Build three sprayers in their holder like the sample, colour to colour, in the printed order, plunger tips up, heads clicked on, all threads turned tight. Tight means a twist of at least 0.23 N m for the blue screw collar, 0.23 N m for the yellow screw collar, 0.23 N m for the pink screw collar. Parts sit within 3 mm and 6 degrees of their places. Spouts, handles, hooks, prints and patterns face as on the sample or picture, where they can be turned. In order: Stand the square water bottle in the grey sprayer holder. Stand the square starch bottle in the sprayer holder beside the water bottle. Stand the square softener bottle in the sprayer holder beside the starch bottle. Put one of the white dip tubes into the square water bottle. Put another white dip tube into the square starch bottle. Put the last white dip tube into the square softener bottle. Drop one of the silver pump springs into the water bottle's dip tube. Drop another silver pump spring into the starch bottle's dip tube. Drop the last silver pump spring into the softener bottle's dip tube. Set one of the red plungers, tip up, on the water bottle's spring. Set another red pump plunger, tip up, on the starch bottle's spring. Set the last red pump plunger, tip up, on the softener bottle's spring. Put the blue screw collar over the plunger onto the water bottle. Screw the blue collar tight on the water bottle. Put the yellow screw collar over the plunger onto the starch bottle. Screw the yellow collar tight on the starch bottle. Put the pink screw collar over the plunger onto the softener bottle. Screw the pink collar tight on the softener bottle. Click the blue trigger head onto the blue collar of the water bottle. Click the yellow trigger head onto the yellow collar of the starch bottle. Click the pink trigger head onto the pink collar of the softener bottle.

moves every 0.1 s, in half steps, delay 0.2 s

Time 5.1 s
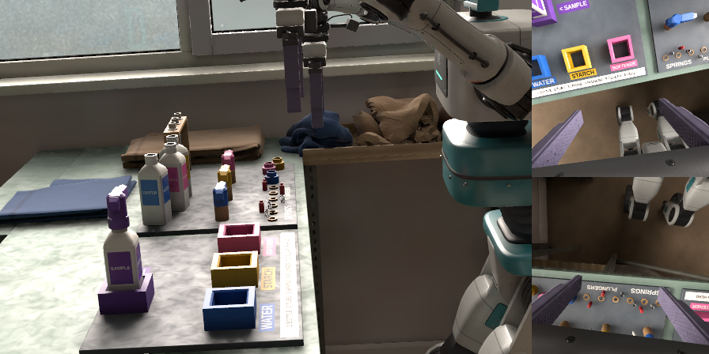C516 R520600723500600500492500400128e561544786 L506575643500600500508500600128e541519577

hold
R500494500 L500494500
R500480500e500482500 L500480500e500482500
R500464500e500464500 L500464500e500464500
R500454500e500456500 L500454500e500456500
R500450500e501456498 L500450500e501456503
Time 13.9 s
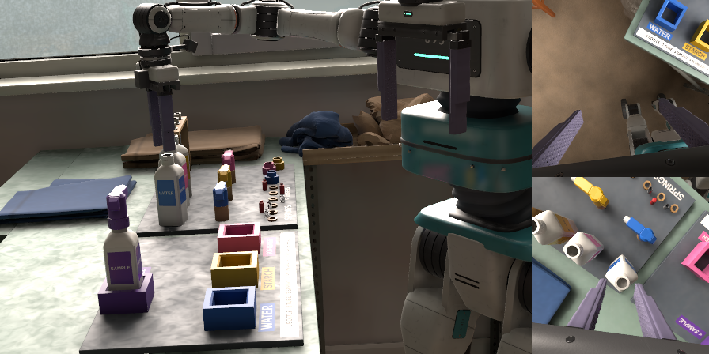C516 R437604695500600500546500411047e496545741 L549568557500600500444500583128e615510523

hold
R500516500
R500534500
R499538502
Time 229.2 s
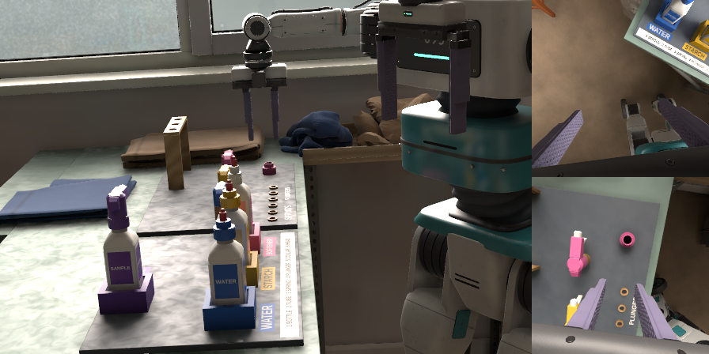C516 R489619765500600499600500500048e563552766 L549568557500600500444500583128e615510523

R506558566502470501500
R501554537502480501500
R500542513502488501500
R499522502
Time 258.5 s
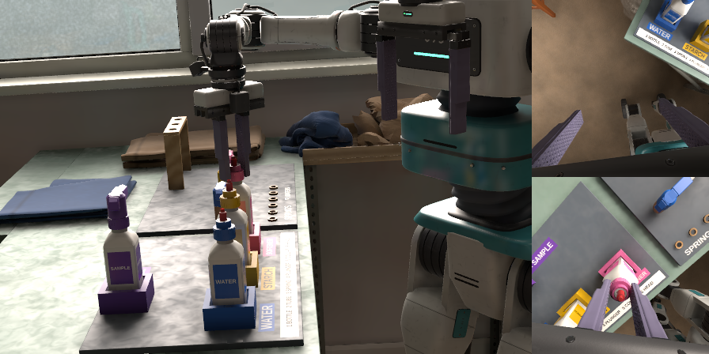C516 R475610650500600500587500550033e484548725 L549568557500600500444500583128e616509523

R500500500500608500500
R500500500500610500500
R500500500500610500500
R500500500500608500500e500498500
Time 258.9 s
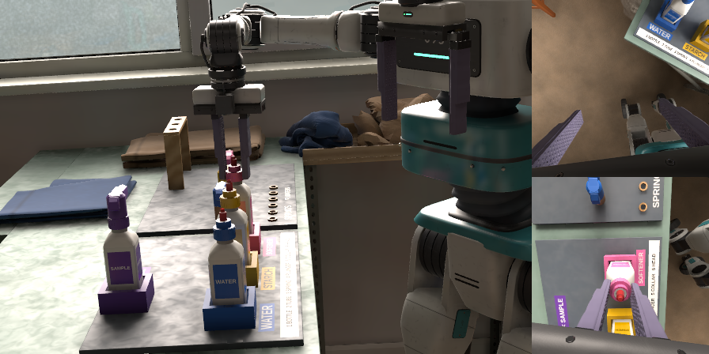C516 R475610650500600500595500470033e484547725 L549568557500600500444500583128e616510523

R500500500500608500500
R500500500500610500500
R500500500500604500500e501494498
R500500500500578500500
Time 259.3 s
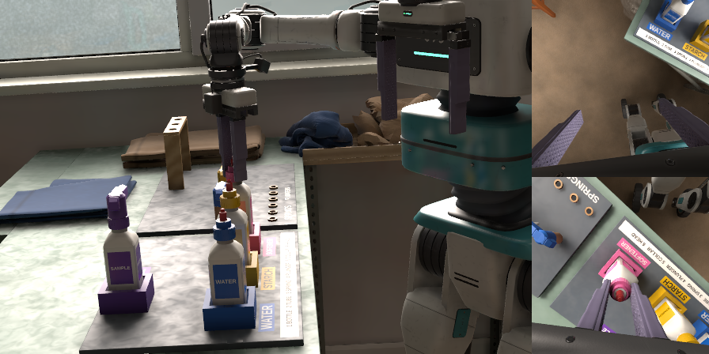C516 R475610650500600500543500410033e484547725 L549568557500600500444500583128e615509523

R500500500500550500500
R500500500500538500500
R500500500500536500500
R500500500500534500500
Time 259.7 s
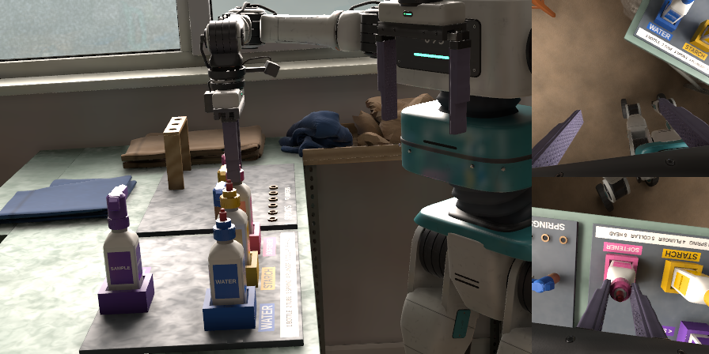C516 R475610650500600500491500400033e484547725 L549568557500600500444500583128e616510523

R500500500500534500500
R500500500500536500500
R500500500500536500500
R500500500500534500500
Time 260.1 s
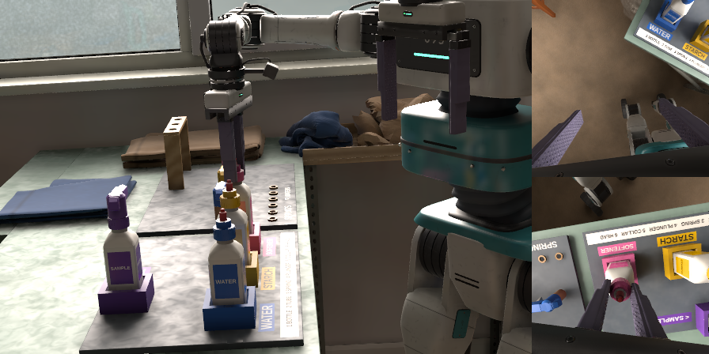C516 R475610650500600500465500407033e484547725 L549568557500600500444500583128e616510523

R500500500500534500500
R500500500500534500500
R500500500500534500500
R500500500500536500500
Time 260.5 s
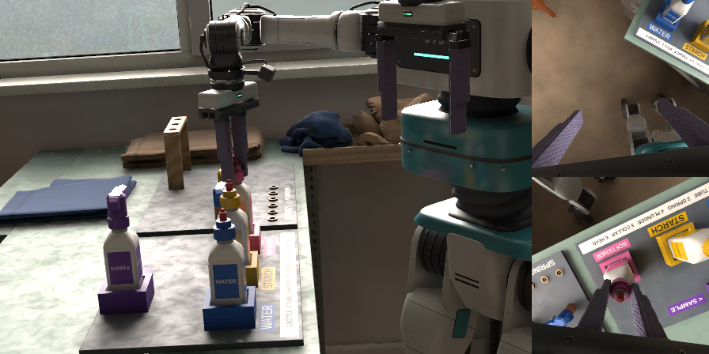C516 R475610650500600500441500419033e484547725 L549568557500600500444500583128e616510523

R500500500500536500500
R500500500500498500500
hold
hold
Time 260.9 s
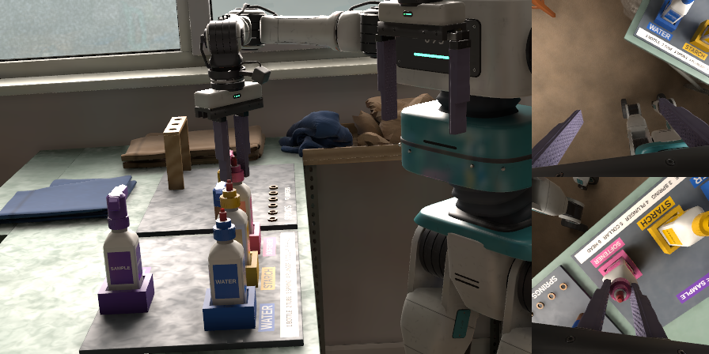C516 R475610650500600500425500433033e484547725 L549568557500600500444500583128e616510523

hold
hold
R500500500500510500500
R500500500500520500500
R500500500500524500500
